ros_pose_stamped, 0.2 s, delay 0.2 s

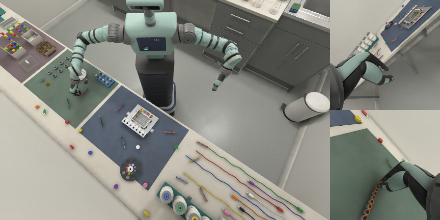R 352 -574 26, 0 0 -100, 74 -67 0, 0, tips 12 33 105, 13 46 106, 5 37 62. L 398 403 193, 0 0 -100, -88 48 0, 8, tips 13 -24 105, 13 -54 105, 6 -36 62. Base. Camera 890 112 1012, -38 -2 -92, -1 100 -2
right_pose: {position: {x: 0.3515, y: -0.5745, z: 0.0257}, orientation: {x: -0.914, y: -0.405, z: 0.001, w: 0.001}}
right_gripper: {position: 0.0000}
right_thumb: {thumb_x: 0.0125, thumb_y: 0.0329, thumb_z: 0.1049}
right_index: {index_x: 0.0135, index_y: 0.0462, index_z: 0.1058}
right_middle: {middle_x: 0.0052, middle_y: 0.0367, middle_z: 0.0621}
left_pose: {position: {x: 0.3979, y: 0.4033, z: 0.1931}, orientation: {x: -0.510, y: 0.860, z: 0.000, w: 0.001}}
left_gripper: {position: 0.0080}
left_thumb: {thumb_x: 0.0126, thumb_y: -0.0245, thumb_z: 0.1047}
left_index: {index_x: 0.0128, index_y: -0.0538, index_z: 0.1053}
left_middle: {middle_x: 0.0055, middle_y: -0.0364, middle_z: 0.0619}
base: {forward: 0.0000, left: 0.0000, turn_left: 0.000}

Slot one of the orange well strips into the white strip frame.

right_pose: {position: {x: 0.3521, y: -0.5742, z: 0.0301}, orientation: {x: -0.914, y: -0.405, z: 0.001, w: 0.001}}
right_gripper: {position: 0.0002}
right_thumb: {thumb_x: 0.0135, thumb_y: 0.0397, thumb_z: 0.1027}
right_index: {index_x: 0.0146, index_y: 0.0390, index_z: 0.1036}
right_middle: {middle_x: 0.0052, middle_y: 0.0367, middle_z: 0.0570}
left_pose: {position: {x: 0.3979, y: 0.4031, z: 0.1932}, orientation: {x: -0.510, y: 0.860, z: 0.000, w: 0.001}}
left_gripper: {position: 0.0085}
left_thumb: {thumb_x: 0.0127, thumb_y: -0.0240, thumb_z: 0.1043}
left_index: {index_x: 0.0128, index_y: -0.0545, index_z: 0.1052}
left_middle: {middle_x: 0.0055, middle_y: -0.0365, middle_z: 0.0621}
